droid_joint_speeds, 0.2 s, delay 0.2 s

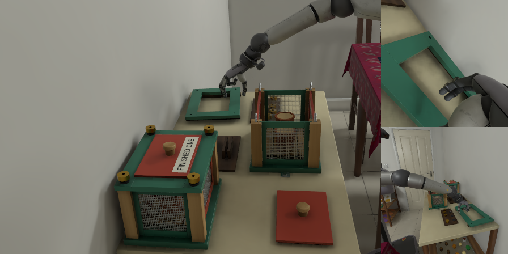R joints 102 59 49 64 -80 -29 17, 600 -430 53, 0 1 -100, 98 -19 0, 54, tips 12 6 104, 20 72 106, 5 73 105, -8 34 55. Torso joints 737. Base. Camera 826 1042 661, -3 -90 -44, -99 8 -9

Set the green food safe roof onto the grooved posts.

[-0.19, -0.09, -0.01, -0.12, 0.09, 0.16, -0.03, 0.33, 0.000, 0.000, 0.000, 0.000, 0.000, 0.000, 0.000, 0.000, 0.000, 0.000, 0.000, 0.000, 0.000, 0.000, 0.000, 0.00]
